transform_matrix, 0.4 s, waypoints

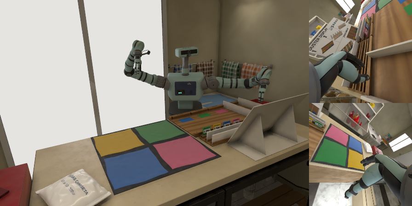R 442 -332 347, 0 0 -100, 100 0 0, 81, tips 13 -10 103, 18 89 104, 3 90 105. L 392 538 110, -1 -1 -100, -95 30 1, 24, tips 13 -21 105, 18 -58 105, 3 -57 106. Base. Camera 1919 14 589, -94 -15 -31, -15 99 -5
right matrix: 0.000 1.000 -0.001 0.442 1.000 0.000 0.001 -0.332 0.001 -0.001 -1.000 0.347; gripper: 0.081; thumb: 0.013 -0.010 0.103; index: 0.018 0.089 0.104; middle: 0.003 0.090 0.105
left matrix: -0.298 -0.954 -0.010 0.392 -0.954 0.298 -0.013 0.538 0.015 0.006 -1.000 0.110; gripper: 0.024; thumb: 0.013 -0.021 0.105; index: 0.018 -0.058 0.105; middle: 0.003 -0.057 0.106
base: 0.000 0.000 0.000

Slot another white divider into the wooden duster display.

right matrix: 0.000 1.000 0.002 0.441 1.000 0.000 0.001 -0.332 0.001 0.002 -1.000 0.348
left matrix: 0.196 -0.981 0.003 0.497 -0.981 -0.196 -0.003 0.544 0.003 -0.003 -1.000 0.103
